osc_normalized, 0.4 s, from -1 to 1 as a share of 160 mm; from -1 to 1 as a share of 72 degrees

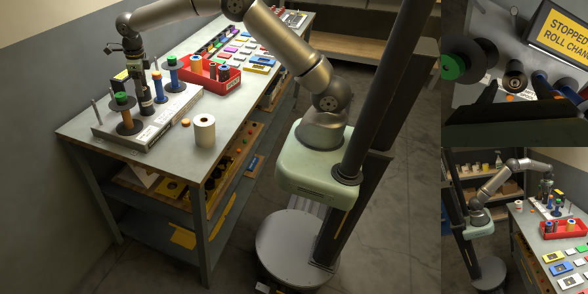R 684 100 1015, 0 0 -100, 48 -88 0, 73. Base. Camera 24 815 1546, 32 -67 -67, -91 -42 -1

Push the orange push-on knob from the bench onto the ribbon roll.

[-0.278, -0.077, 0.188, 0.001, -0.002, -0.029, 0.08, 0.000, 0.000, 0.000]
